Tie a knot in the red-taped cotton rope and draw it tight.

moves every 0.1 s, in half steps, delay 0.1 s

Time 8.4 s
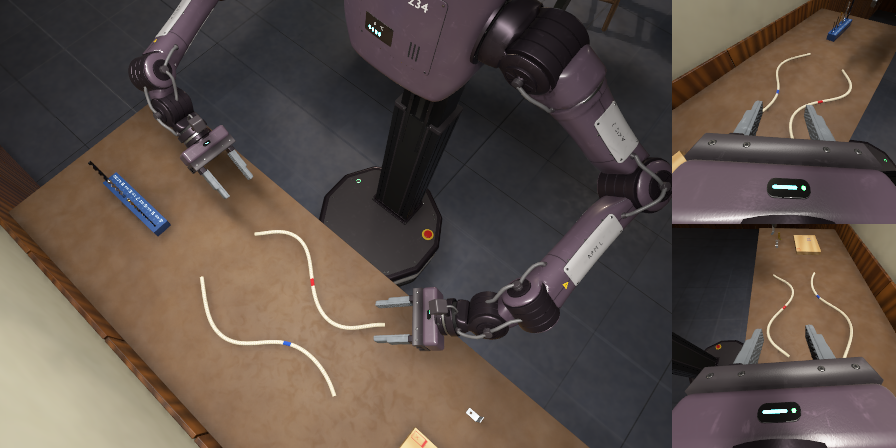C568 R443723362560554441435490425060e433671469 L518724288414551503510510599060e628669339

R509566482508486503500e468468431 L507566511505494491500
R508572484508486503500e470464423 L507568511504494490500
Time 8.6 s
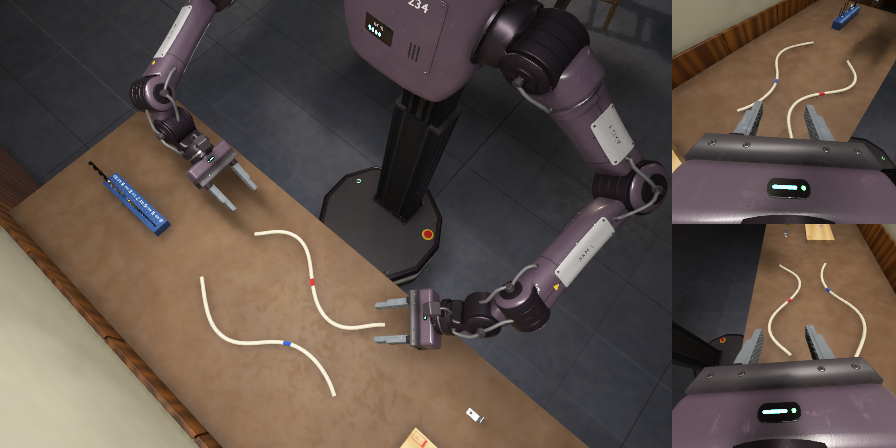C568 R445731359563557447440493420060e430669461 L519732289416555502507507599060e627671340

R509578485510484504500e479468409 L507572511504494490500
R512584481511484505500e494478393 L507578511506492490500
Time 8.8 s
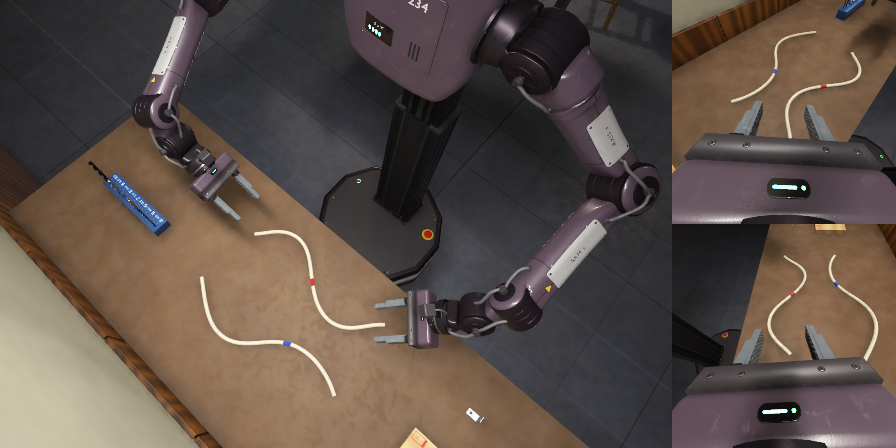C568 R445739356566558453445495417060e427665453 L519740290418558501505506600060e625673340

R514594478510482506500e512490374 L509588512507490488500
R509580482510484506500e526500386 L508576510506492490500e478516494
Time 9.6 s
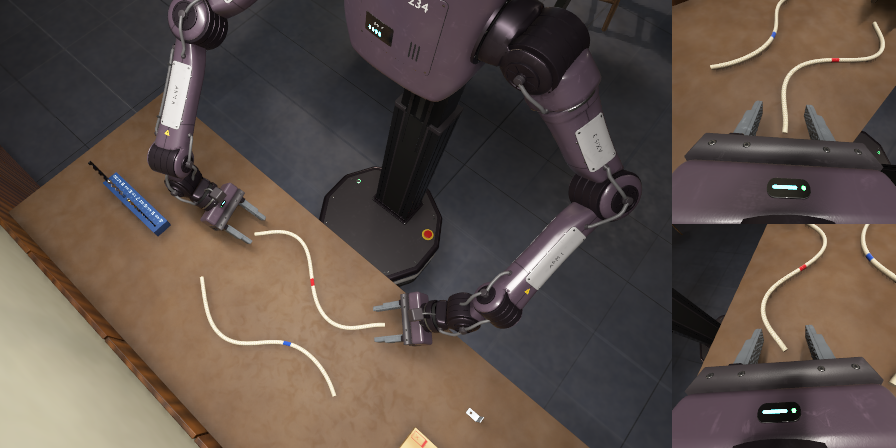C568 R447759351569564467457500410060e429663427 L521759292423564499499500600060e621677341

R503498502 L500498500
hold
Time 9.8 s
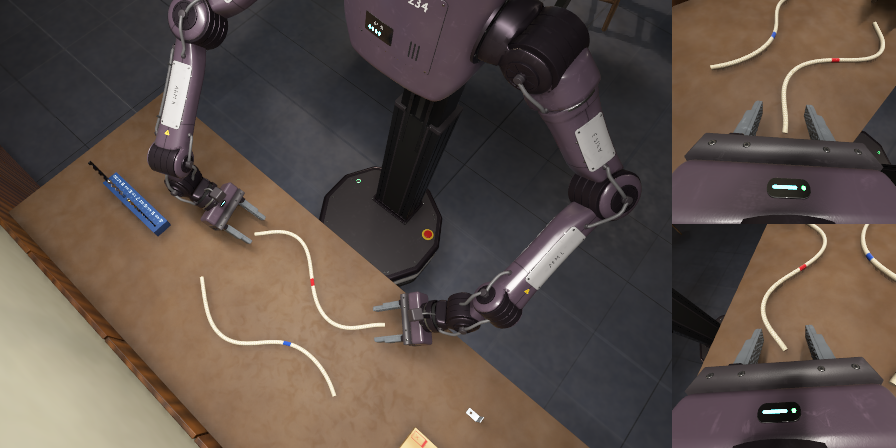C568 R447759351569564467457500410060e429663427 L521759292423564499499500600060e621678341

hold
hold
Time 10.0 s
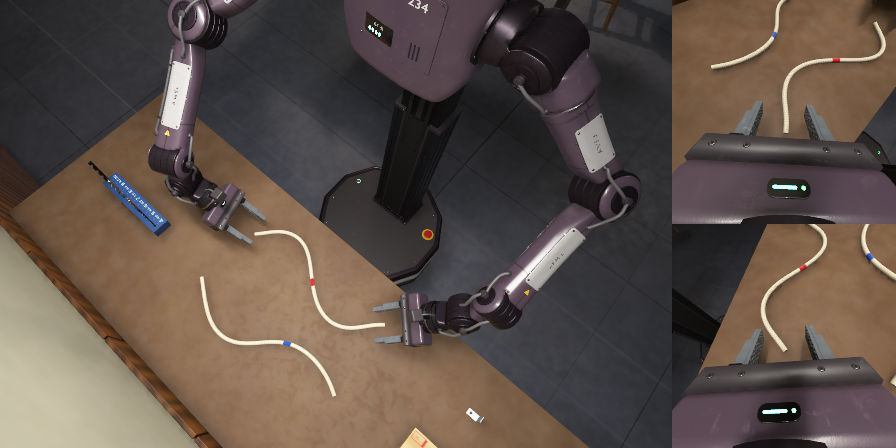C568 R447759351569564467457500410060e429663427 L521759292423564499499500600060e621678340

hold
R510512506500500500480 L477510502500500500480
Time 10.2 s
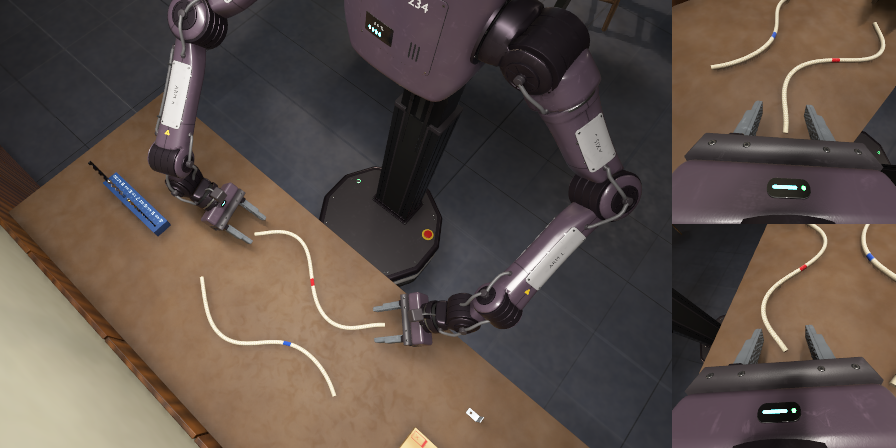C568 R447759351569564467457500410060e429663427 L521759292423564499499500600060e621677341

R520526510e506508494 L454524502e458524484
R521532511e506508494 L442530502e451524477
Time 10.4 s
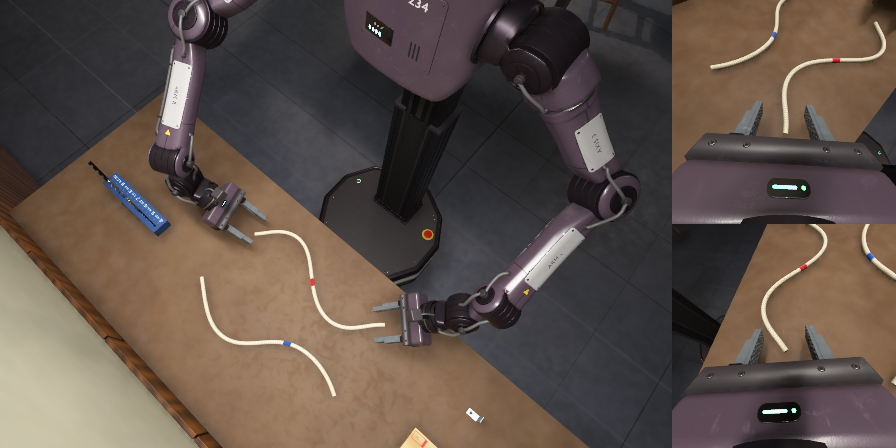C568 R448760352569564467457500410060e429663427 L519760292423564499499500600060e619679340

R517526511e506508494 L448526501e455518477
R513516510e506506494 L470516503e472510485
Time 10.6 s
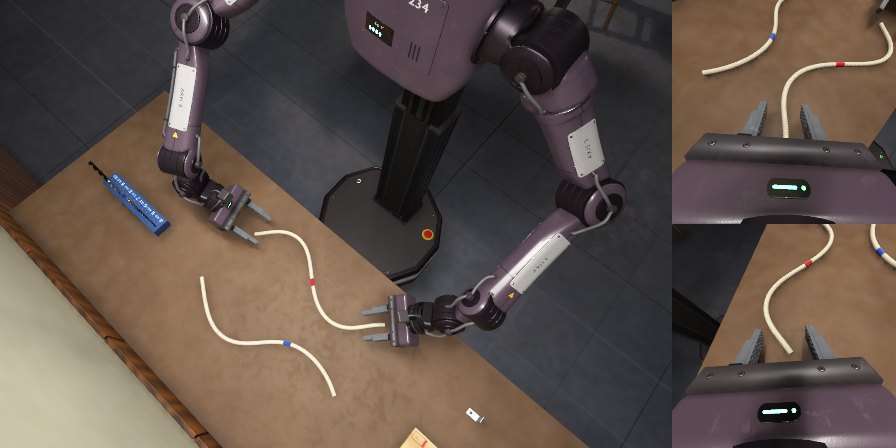C568 R451763353569564467457500410060e430664427 L513763292423564499499500600041e614681338

L492504505
R502498504500500500500
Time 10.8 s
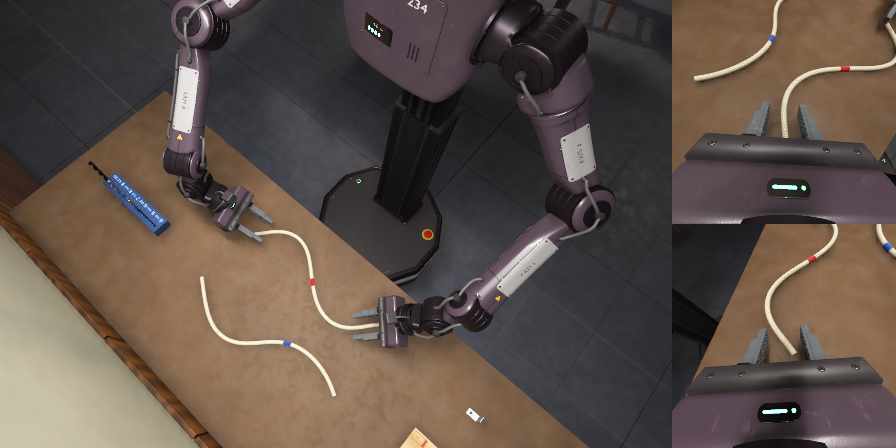C568 R452766353569564467457500410040e430665427 L509765292423564499499500600040e611682336

hold
R502498501
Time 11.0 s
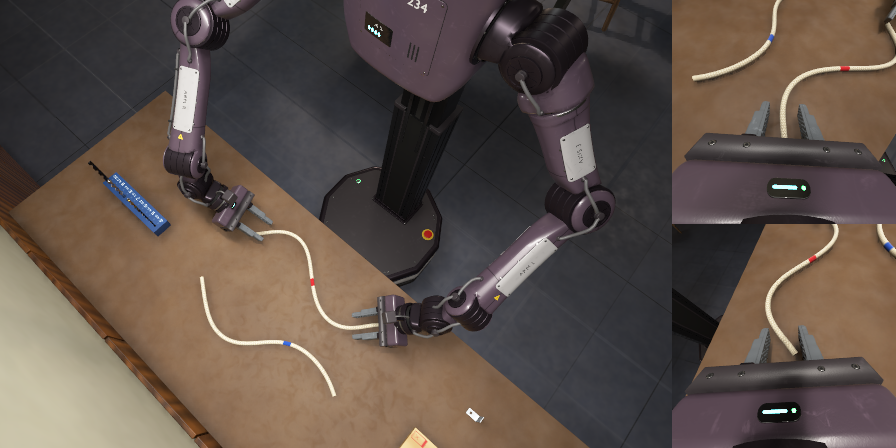C568 R452766354569564467457500410040e430665428 L509766292423564499499500600040e611682336

hold
hold
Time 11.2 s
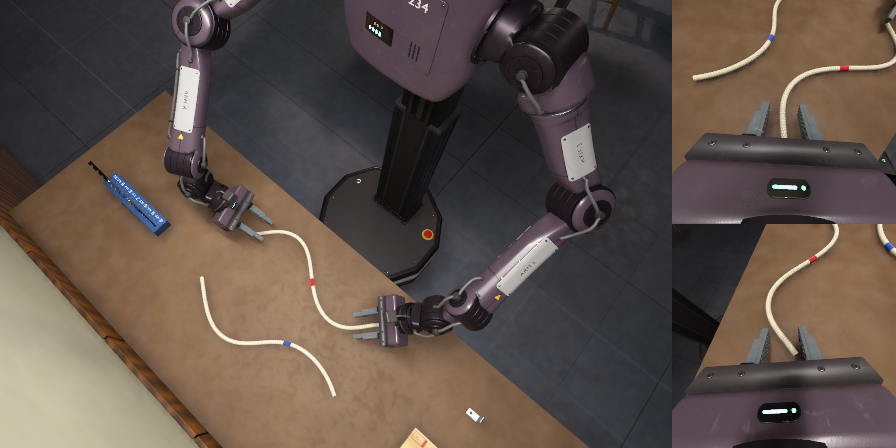C568 R452766353569564467457500410040e430665427 L509766292423564499499500600040e611682336

hold
hold
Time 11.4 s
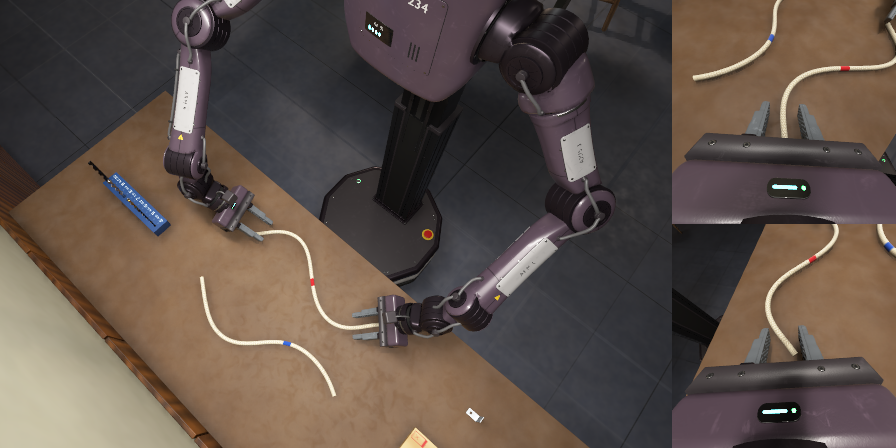C568 R452766353569564467457500410040e430665427 L509766292423564499499500600040e611682336

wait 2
R500498504 L502498504
hold
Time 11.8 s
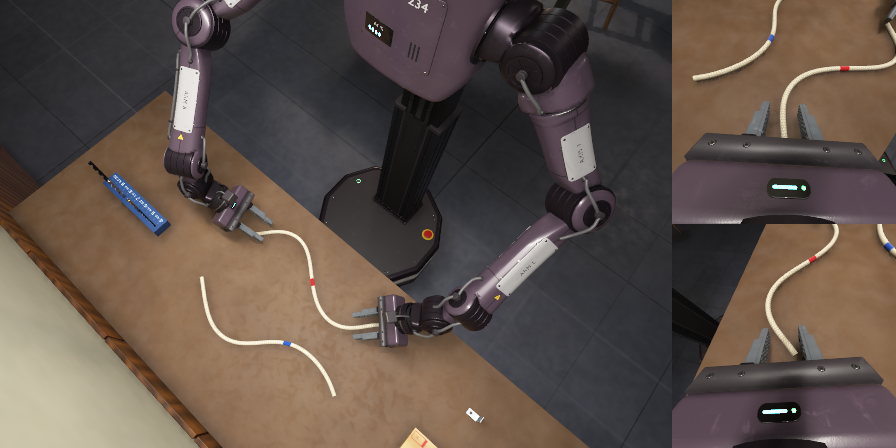C568 R452766353569564467457500410040e430665427 L509766292423564499499500600040e611682336

hold
hold
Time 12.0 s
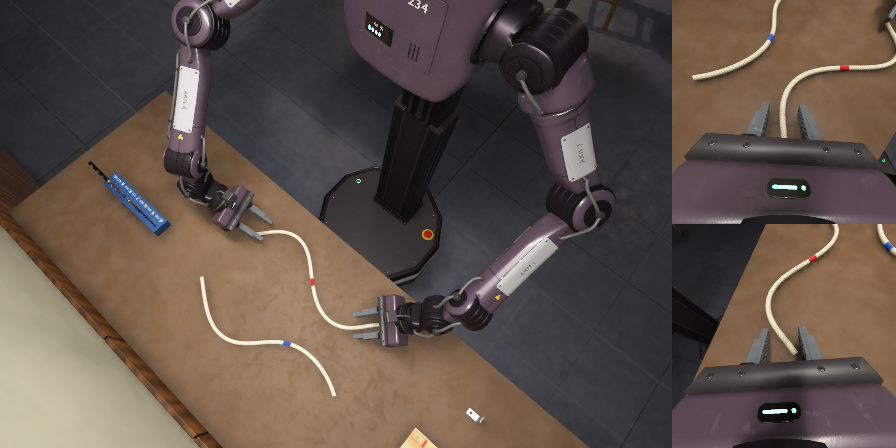C568 R452766354569564467457500410040e430665427 L509765292423564499499500600040e611682337

R503500502 L501500503
R503504502 L501504503
R501508503 L499508502e491498488
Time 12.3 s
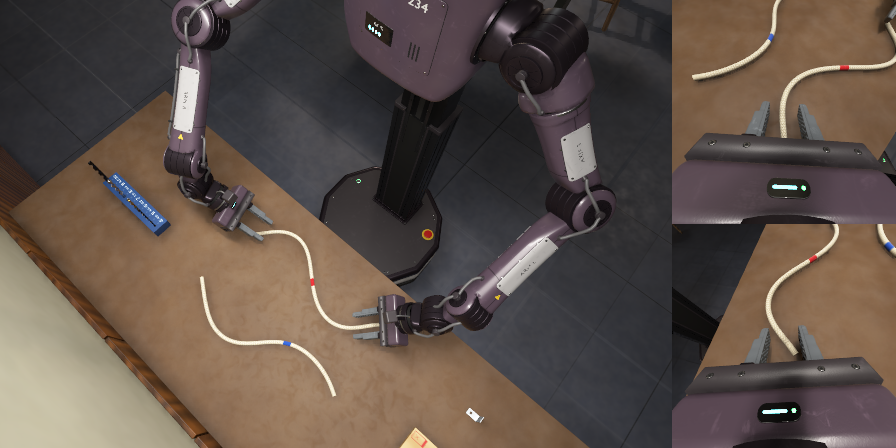C568 R452766354569564467457500410040e430665427 L509766292423564499499500600040e611682337

R501510503 L499508502e492496486
R502508501e505500489 L502508501e492498490
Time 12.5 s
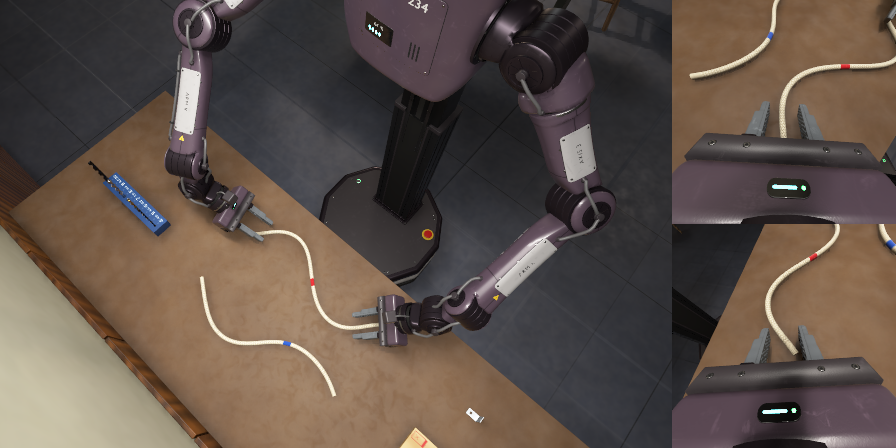C568 R452767354569564467457500410040e431665427 L509767292423564499499500600040e611682336

R502508501e503498488 L502510501
R501508503e506502487 L502508501
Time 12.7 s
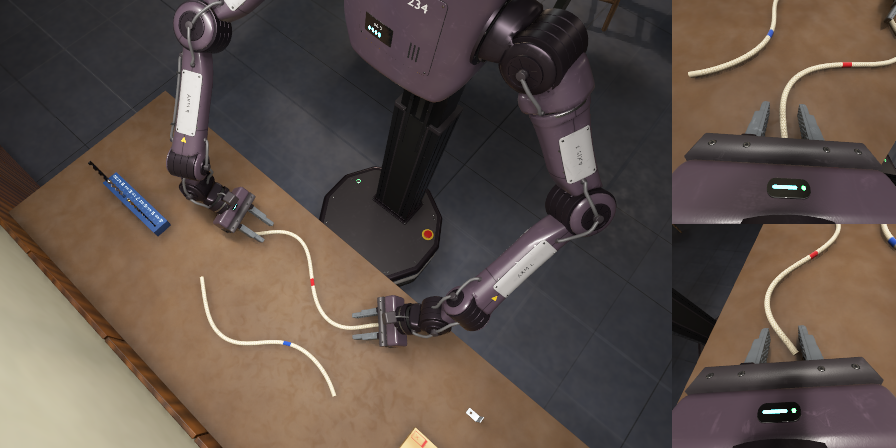C568 R452768353569564467457500410040e431665426 L509768292423564499499500600040e610681335

R501508503e507504488 L501506503
R501508503e507504488 L501508503
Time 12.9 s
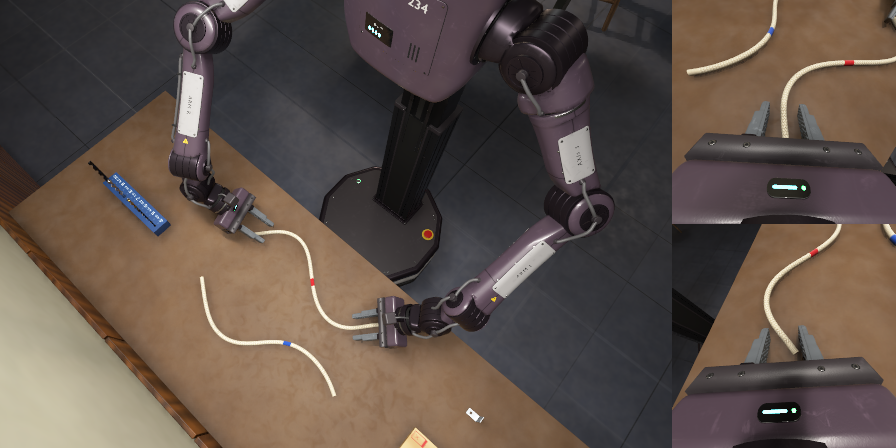C568 R452769353569564467457500410040e431665425 L509769292423564499499500600040e610682335

R502508501e509504489 L499508502
R501498503e502502497 L501496503
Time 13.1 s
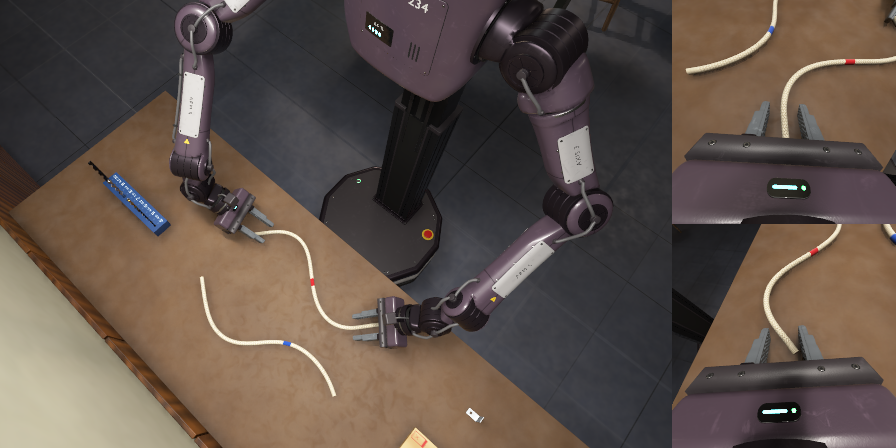C568 R452770353569564467457500410040e432665425 L509770292423564499499500600040e609682335

hold
hold
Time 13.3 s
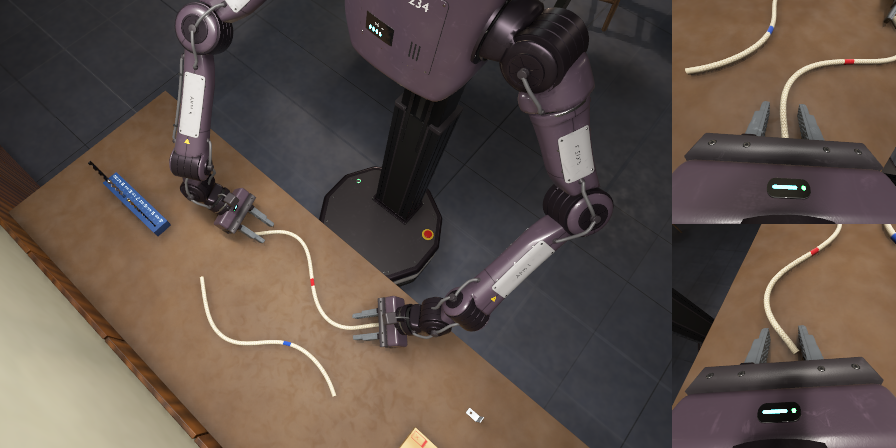C568 R452770353569564467457500410040e432665424 L509769292423564499499500600040e609682335

hold
hold
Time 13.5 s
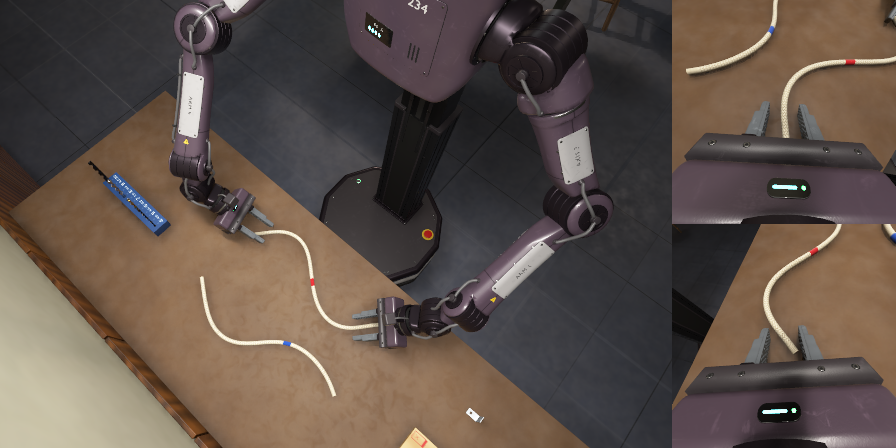C568 R452770353569564467457500410040e431665425 L509770292423564499499500600040e609682335

L501498503
R501498503500500500460 L499498502500500500460
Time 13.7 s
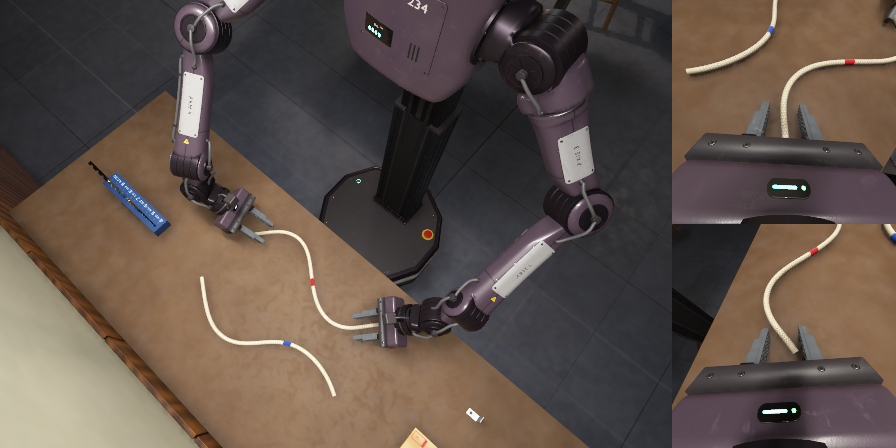C568 R452770353569564467457500410040e431665425 L509769292423564499499500600040e610682335

hold
R502496501
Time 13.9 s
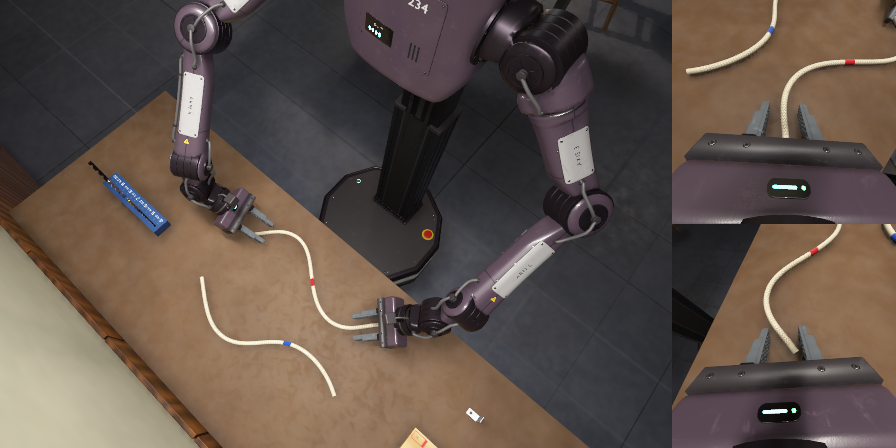C568 R452770353569564467457500410040e431665425 L509769292423564499499500600040e609682335

hold
R501498503
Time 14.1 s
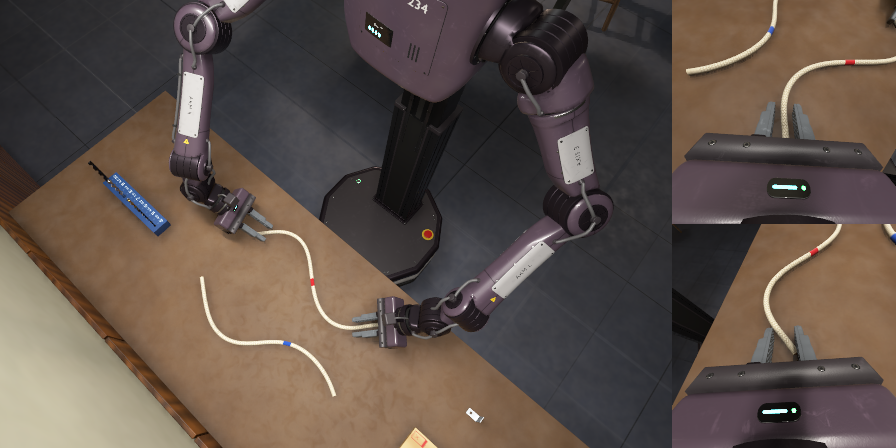C568 R452769353569564467457500410022e431665425 L509769292423564499499500600018e609682335

hold
hold
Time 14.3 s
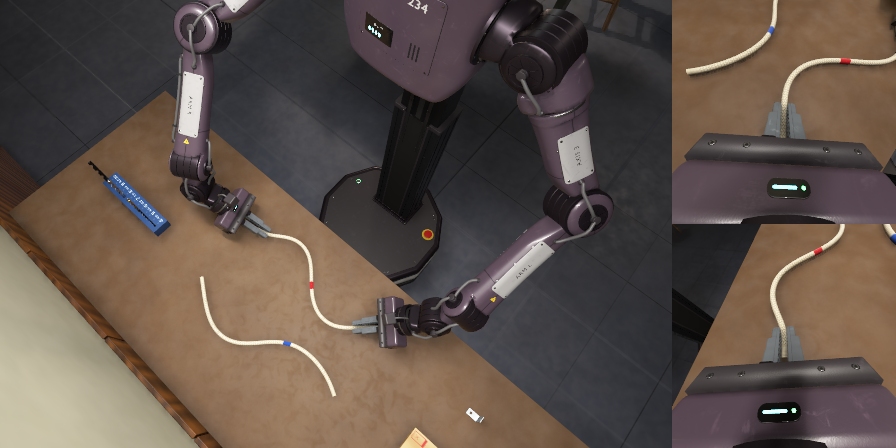C568 R452769353569564467457500410008e431665425 L509769292423564499499500600008e609682335

hold
R499476506504502505500e481474507 L500480504497514493500
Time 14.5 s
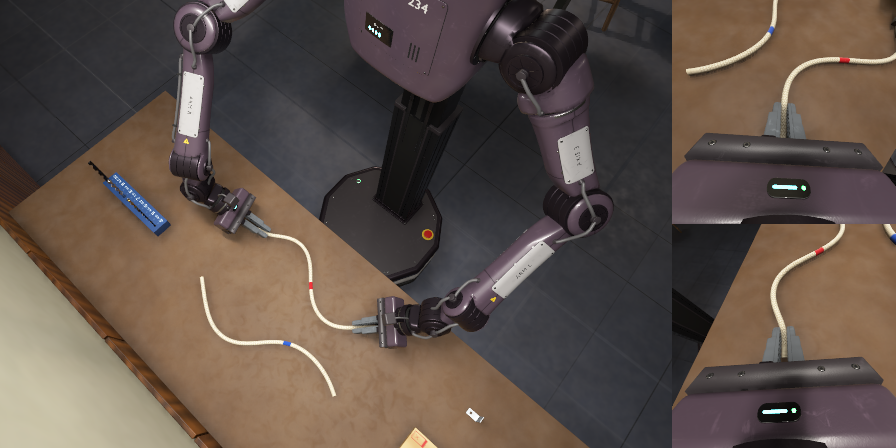C568 R452769353569564467457500410008e431665425 L509769292423564499499500600008e609682335

R498454511509502508500e465450518 L499462506493530489500
R499444513511502509500 L500454507491536488500
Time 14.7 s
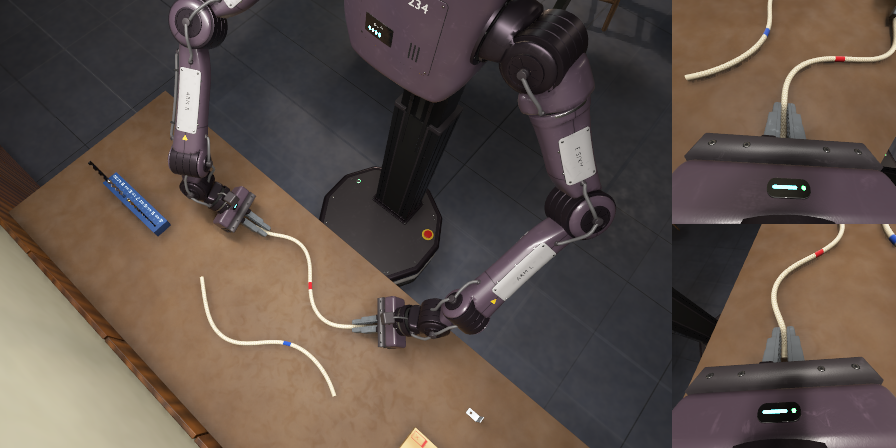C568 R452766354567567468456501410008e429663426 L509767292425566504506502600008e609681333

R502446515512500507500 L501456510493536489500
R502444513512500507500 L501454510490534489500
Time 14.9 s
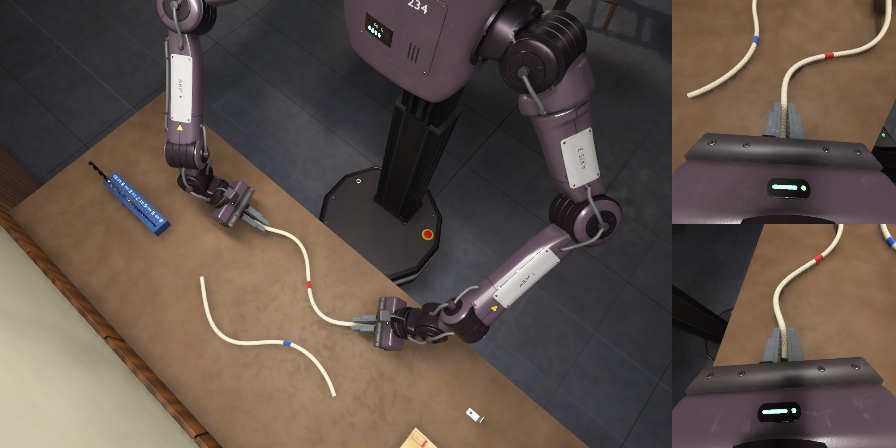C568 R452760355565570471456504411008e425657429 L509762293430570511520504598008e609677329

R503448514512502507500 L499454513489534491500
R504448512510502506500 L498456515491536492500
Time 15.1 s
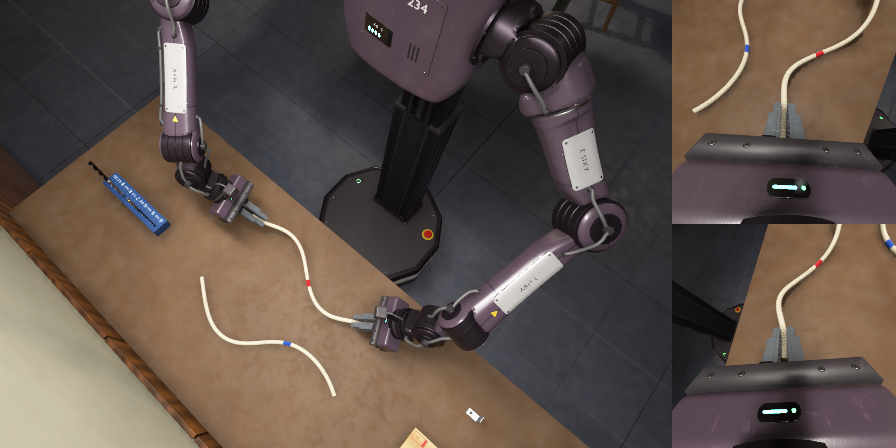C568 R452754356562574474455506411008e423652432 L509757294434573517533507594008e608674325

R506448513509502505500 L497456517491536492500
R509448512509500505500 L496456518490536494500e478472467
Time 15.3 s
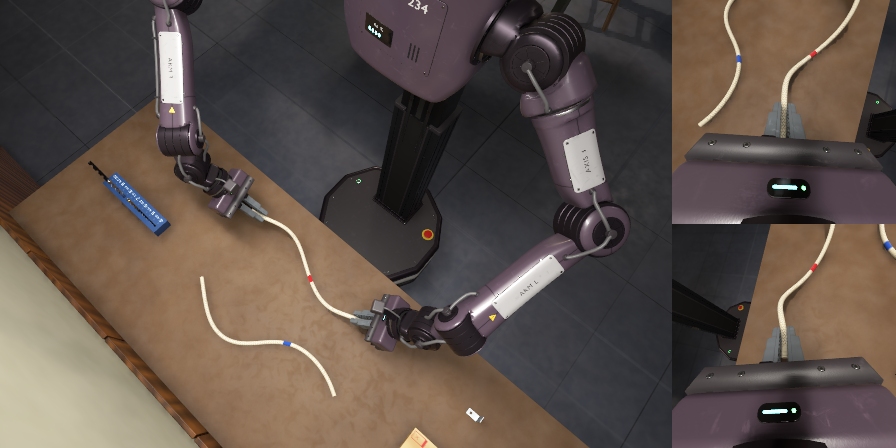C568 R452749357560576476454509412008e421648434 L508753296439576523546509589008e607671321

R512448512510500504500 L494456525490536496500e478470467
R512450512510502504500 L494458529491536499500e478466467
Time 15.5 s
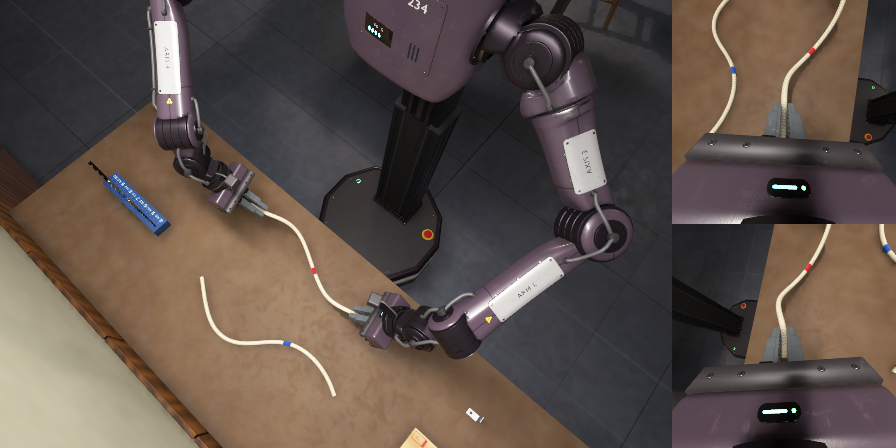C568 R453743359559578479454511412008e420644436 L508748298444578528558512581008e605668318

R516452512510502504500 L492460532491536499500e475454461
R520454513508502503500 L486462541491536499500e471446459
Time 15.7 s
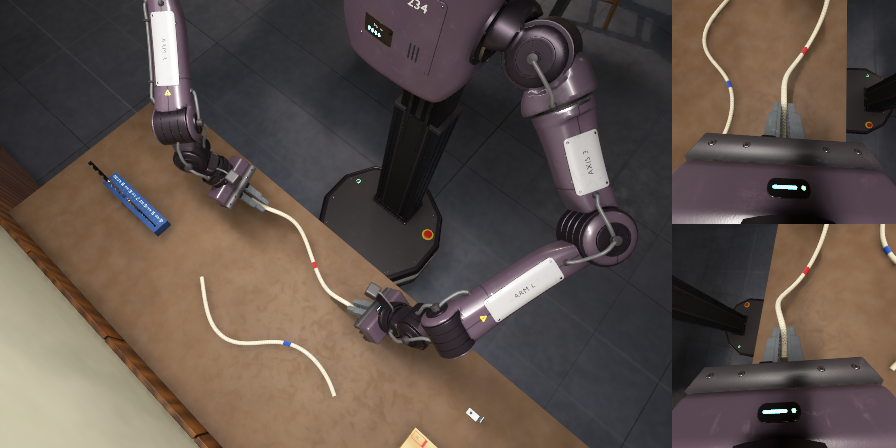C568 R455738360557580481453513413008e419641437 L507744301449579533568514572008e604664315

R526460511506500501500 L483466551493536500500e466444460
R541472502503498499500 L472478565497532501500e459468472
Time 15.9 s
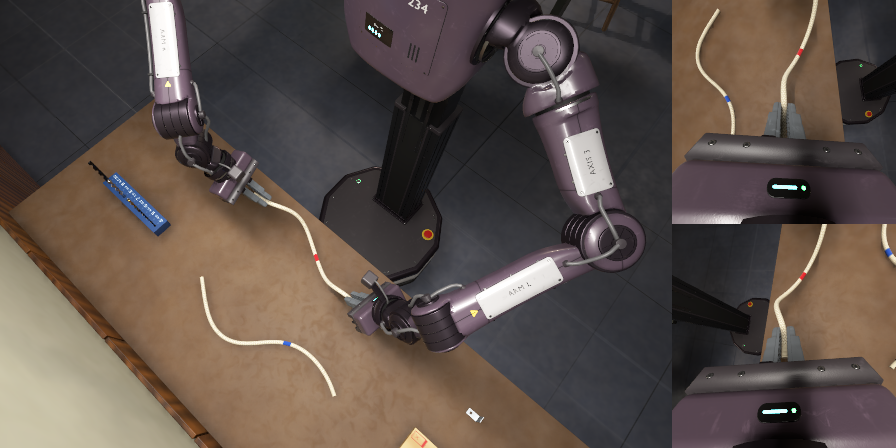C568 R457733361557581483452515414008e418638439 L505740305454581537577516561008e601658310

R554486482499496497500 L458488573502526501500e449496483
R563494452497494493500 L443494573505518503500
